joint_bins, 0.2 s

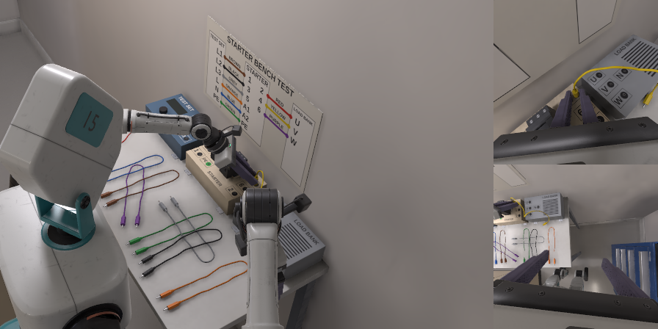R joints 134 54 -88 106 -58 103 -112, 385 -217 404, 22 17 -96, -13 -97 -20, 128. L joints 76 48 -82 74 86 -45 -7, 693 257 98, 57 -34 -75, -51 -86 0, 19. Torso joints 392. Base. Camera -58 -731 1309, 43 59 -68, 85 -51 10

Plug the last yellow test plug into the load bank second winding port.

128 128 128 128 128 128 128 255 134 135 131 139 127 120 133 38 128 128 128 128
